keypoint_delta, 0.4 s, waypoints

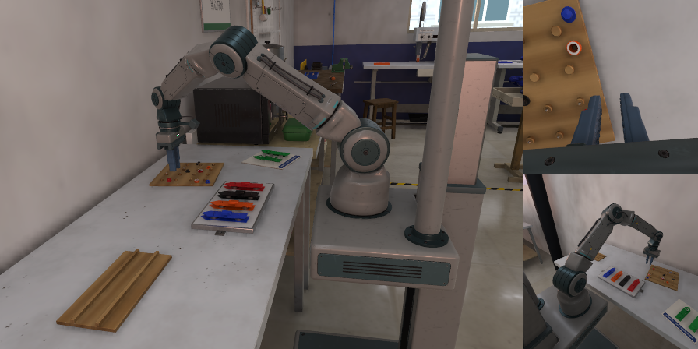R -297 421 1196, 1 100 0, -21 0 -98, 20. Base. Camera 499, -1 36 93, 100 3 0

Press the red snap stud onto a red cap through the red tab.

R465509548495499500495499500 B500500500
